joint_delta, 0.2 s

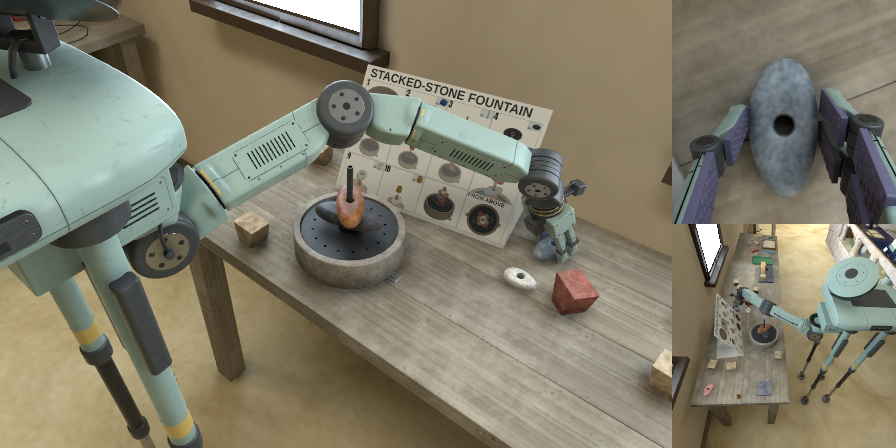R joints 14 110 127 60 75 51 -50, 857 -442 28, 44 -17 -88, -37 -93 0, 53. Torso joints 618. Base. Camera -47 -611 785, 57 49 -66, 65 -76 0

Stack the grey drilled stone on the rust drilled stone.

R498502500505501499497490 B500500500
